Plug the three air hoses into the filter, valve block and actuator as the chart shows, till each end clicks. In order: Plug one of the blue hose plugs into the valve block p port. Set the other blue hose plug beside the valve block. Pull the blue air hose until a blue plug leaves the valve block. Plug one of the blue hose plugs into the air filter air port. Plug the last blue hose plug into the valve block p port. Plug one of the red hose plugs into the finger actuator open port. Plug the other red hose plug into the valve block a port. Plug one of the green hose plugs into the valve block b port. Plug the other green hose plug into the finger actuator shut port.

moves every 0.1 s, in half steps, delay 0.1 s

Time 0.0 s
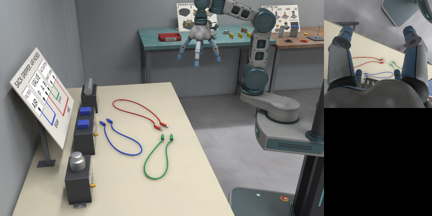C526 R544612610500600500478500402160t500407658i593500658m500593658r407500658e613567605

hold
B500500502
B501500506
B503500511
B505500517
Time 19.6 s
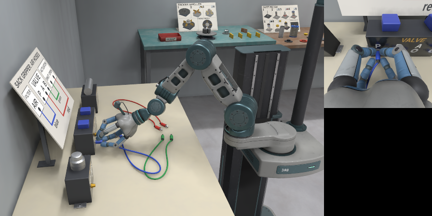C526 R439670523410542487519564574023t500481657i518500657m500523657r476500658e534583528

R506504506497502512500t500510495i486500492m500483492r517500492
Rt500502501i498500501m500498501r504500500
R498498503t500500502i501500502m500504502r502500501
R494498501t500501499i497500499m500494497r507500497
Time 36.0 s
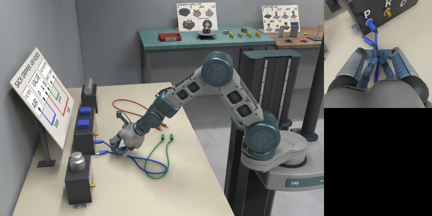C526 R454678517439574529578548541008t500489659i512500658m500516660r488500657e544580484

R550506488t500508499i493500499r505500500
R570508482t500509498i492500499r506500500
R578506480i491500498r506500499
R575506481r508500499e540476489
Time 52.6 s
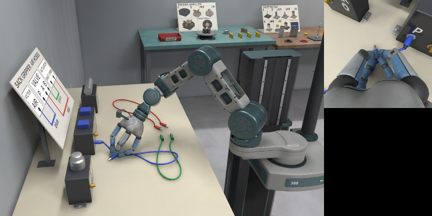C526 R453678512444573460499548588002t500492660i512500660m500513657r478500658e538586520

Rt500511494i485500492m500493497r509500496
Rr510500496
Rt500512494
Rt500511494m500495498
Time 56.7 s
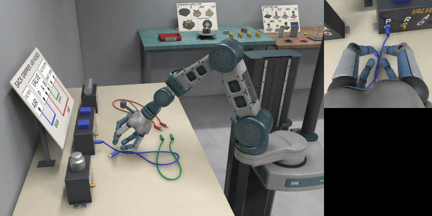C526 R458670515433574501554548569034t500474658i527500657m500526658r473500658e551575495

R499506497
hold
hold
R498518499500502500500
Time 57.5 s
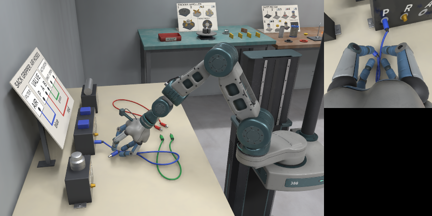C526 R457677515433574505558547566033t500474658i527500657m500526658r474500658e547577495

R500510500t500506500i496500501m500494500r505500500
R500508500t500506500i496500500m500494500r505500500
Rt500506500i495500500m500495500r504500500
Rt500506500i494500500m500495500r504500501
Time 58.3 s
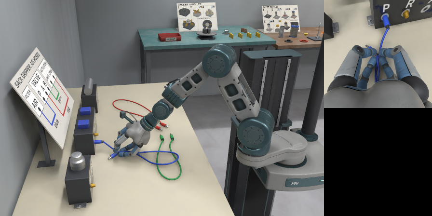C526 R457679515433574506558547566016t500482657i516500658m500517658r483500658e547578495

R503502499i495500500r501500499
R513502498i495500500
R528502496i494500499
R550504491i493500499
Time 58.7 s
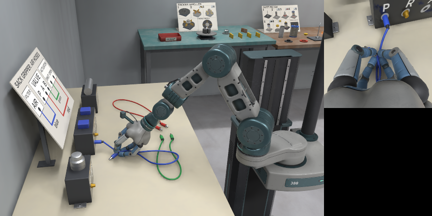C526 R458679515433574506558547566017t500481657i512500659m500517658r484500658e548577495

R568504488i493500499
R577502489i496500498m500497499r502500499
R576502491t500506497i487500492m500490495r510500495
R562504491t500512494i477500485m500480489r520500489
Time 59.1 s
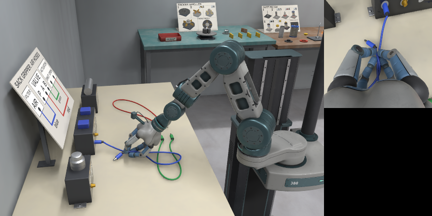C526 R471679514433574506558548566016t500481657i511500660m500517658r484500658e556573493

R546504491t500514493i473500482m500477486r523500486
R537504490t500505497i483500488m500486491r513500491
R518488497t500494501i502500496m500501498r498500498
R502474501t500487503i515500499m500512501r487500501
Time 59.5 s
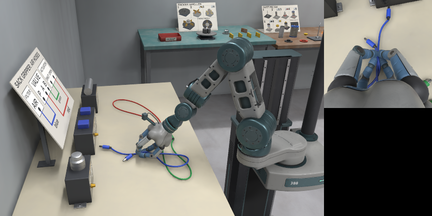C526 R479679512433574506558548566007t500487654i510500658m500514656r487500656e560571492

R499458502t500485504i517500500m500513502r486500502
R501436498i515500501m500512502r487500502
R501430498t500497501i507500501m500509501r494500501
R500452500i502500500m500504500r499500500
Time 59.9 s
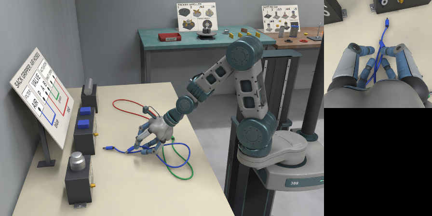C526 R479668512433574505558547566035t500473658i526500657m500527658r473500658e569568486

Rm500499500
hold
Rm500497500
hold
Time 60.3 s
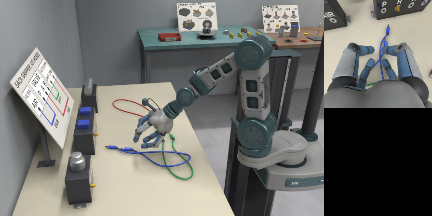C526 R479664512433574505558547566036t500473658i527500657m500528658r473500658e571568485

R500494500
R500480500e500484496
R500464500e498466496
R500456500e498456499
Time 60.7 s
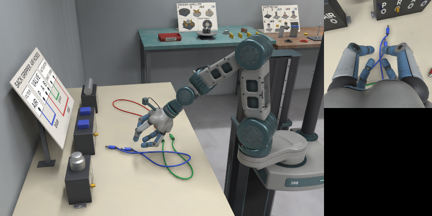C526 R479662512433574505558547566034t500473658i527500657m500527658r473500658e571567485

R500458500e500458500
R500466500e496460502
R500482500e496476502
hold
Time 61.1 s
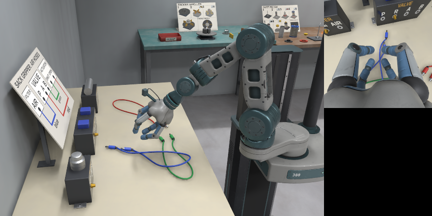C526 R479653512433574505558547566034t500473658i527500657m500527658r473500658e570557485

hold
hold
hold
R487506513500498500500
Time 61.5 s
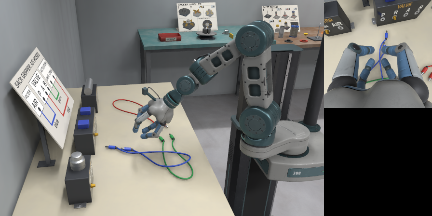C526 R479653512433574505558547566034t500473658i527500657m500527658r473500658e570557485

R475516529499496497500
R465538542500494496500
R462556542500492496500
R471556531499492497500
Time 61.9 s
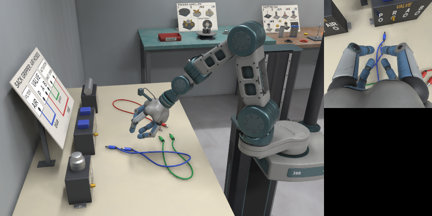C526 R474659519435576503557546568034t500473658i527500657m500527658r473500658e560560495

R484542518
R496520507
hold
R502502501
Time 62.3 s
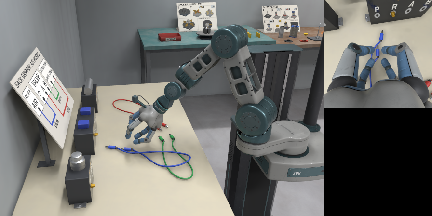C526 R471666522436577501555546570034t500473658i527500657m500527658r473500658e555563500

hold
R501500498501500503500
R507498500500500514500
R514498500500498526500
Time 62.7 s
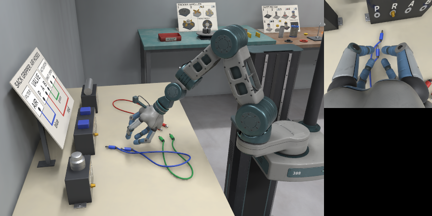C526 R471666522434575501554547570034t500473658i527500657m500527658r473500658e555563501

R517500503501498529500
R512502503500500526500
R507504500499500516500
R504502500
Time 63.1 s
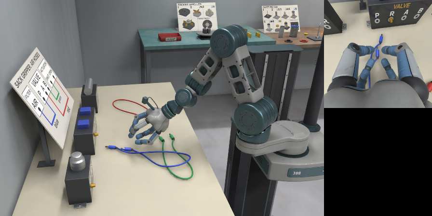C526 R473666522421562501544556570034t500473658i527500657m500527658r473500658e555565508

R502500501
hold
R497500501
R486504500
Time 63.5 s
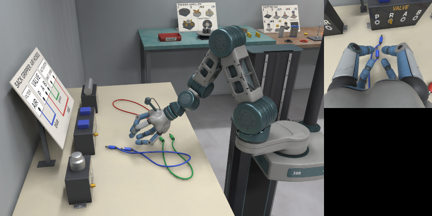C526 R474666522420561501544556570034t500473658i527500657m500527658r473500658e554565508

R473512502
R464524501
R461532502499500502500
R473532502
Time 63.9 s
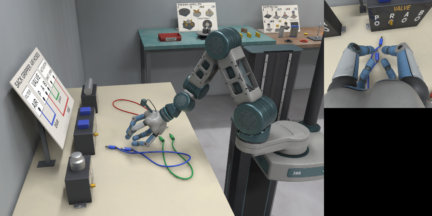C526 R467670523420561501543556570034t500473658i527500657m500527658r473500658e548570510

R487528502
R497520501
R501516498
R501514498
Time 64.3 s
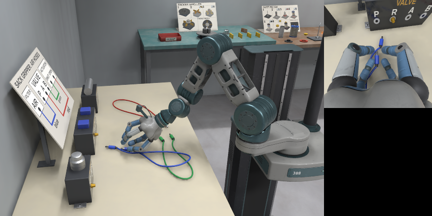C526 R465676523420560500543557570034t500473658i527500657m500527658r473500658e545573513

R499512497
R500508493
R499506490t500506500i495500500m500494500r505500500
R500506496
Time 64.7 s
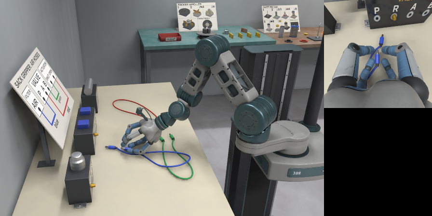C526 R465677522420560500543557570034t500473658i527500657m500527658r474500657e544575513

R501506503t500506500i495500500m500494500r504500501
R500506504t500506499i495500500r504500500
R500504504t500506499i495500500m500500499r499500500
Rt500505500i495500500m500500499
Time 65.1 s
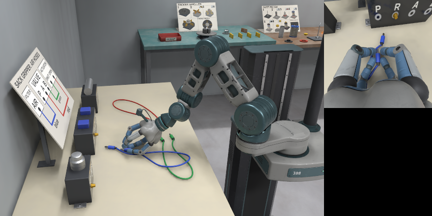C526 R465678521420560500543557570022t500481658i521500657m500521658r479500657e543575514

Rt500504500i495500500
Rt500504501i495500500
Rt500505500i495500500
Rt500505500i495500500
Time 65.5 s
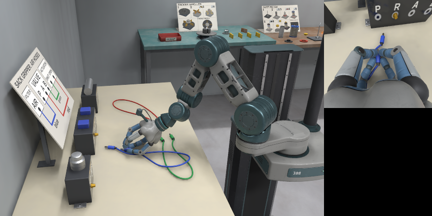C526 R465678522420560500543557570016t500487658i514500658m500522658r479500657e543575514

Rt500506500i495500500
Rt500506500i494500500
Rt500507499i493500499
Rt500507499i492500499
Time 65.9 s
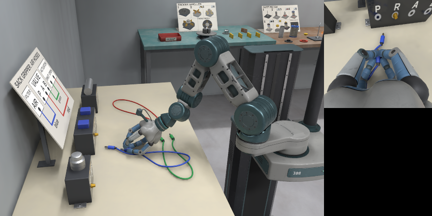C526 R465678522420560500543557570012t500491659i512500659m500522658r479500657e543575514

Rt500507498i490500498
Rt500506497i492500497m500499499r499500500
Rt500512494i485500492m500490496r508500497
Rt500519489i475500484m500480491r518500492
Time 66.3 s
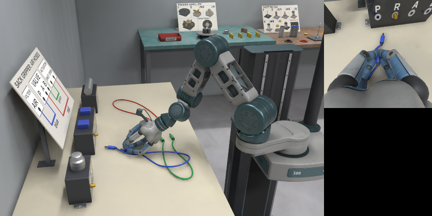C526 R465678522420560500543557570011t500492660i511500661m500522657r479500657e543575514

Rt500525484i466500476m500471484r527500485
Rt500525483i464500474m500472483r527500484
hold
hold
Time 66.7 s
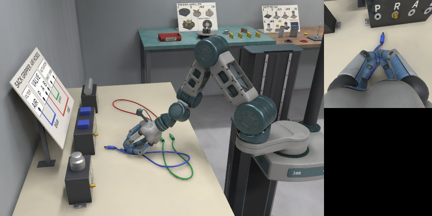C526 R465679522420560500543557570004t500495659i510500660m500518656r482500656e543575514

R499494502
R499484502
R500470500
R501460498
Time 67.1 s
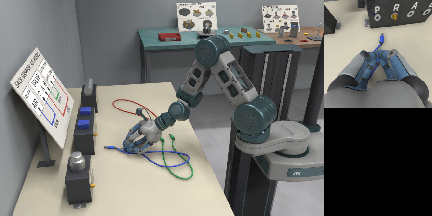C526 R465676522420560500543557570004t500495659i510500660m500518656r482500656e545573512

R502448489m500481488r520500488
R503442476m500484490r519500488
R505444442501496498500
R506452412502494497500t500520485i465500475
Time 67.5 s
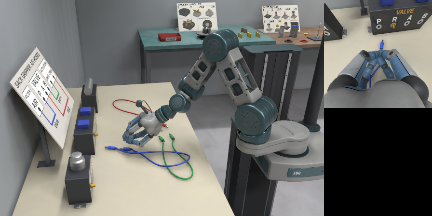C526 R465665518420560500543557570000t500495659i511500660m500508652r488500653e552565502

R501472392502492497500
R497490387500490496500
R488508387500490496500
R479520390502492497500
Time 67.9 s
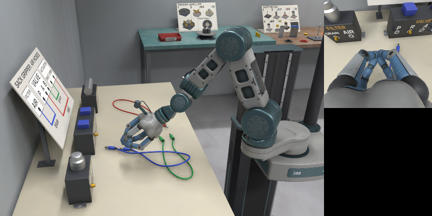C526 R465660496422562495540555573000t500494658i510500660m500508652r488500653e556563486

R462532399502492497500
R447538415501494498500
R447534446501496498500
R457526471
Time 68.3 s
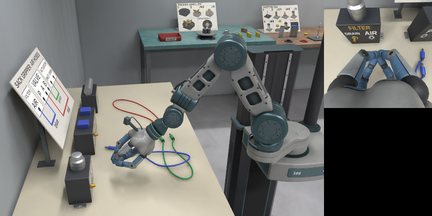C526 R456667476423564492537554576000t500494658i510500660m500508652r488500653e548569477

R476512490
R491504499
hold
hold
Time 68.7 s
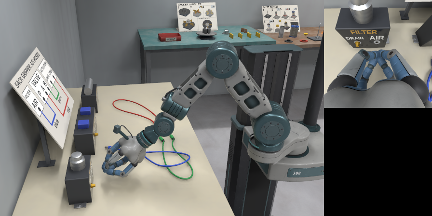C526 R452670473424564492537553576000t500494658i510500660m500508652r488500653e545571476

hold
hold
R500496500t500517488i469500478m500487492r516500490
R503492502t500502495i487500489m500499499r504500497
R520486503t500484500i508500496m500513504r491500502
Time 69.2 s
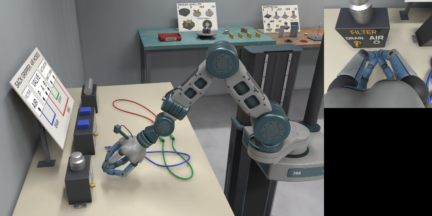C526 R452669473424564492537553576000t500493658i510500660m500508652r488500653e546570476

R535486505t500480501i516500498m500518506r486500504
R540490504t500483501m500516505
R536496503t500492500
R522500502
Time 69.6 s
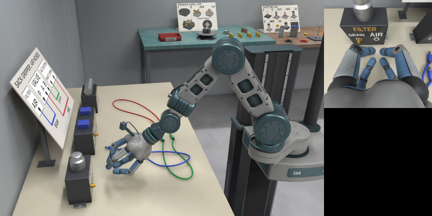C526 R459667474424564492537553576030t500474658i524500657m500524657r476500657e551567476

hold
hold
hold
R512486519498504499500
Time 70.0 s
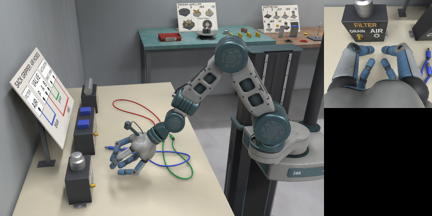C526 R461667475424564492537553576034t500473657i526500657m500526657r474500657e552566477

R520474543499510497500
R517476574500518493500
R508488597499528490500
R498498609497534489500
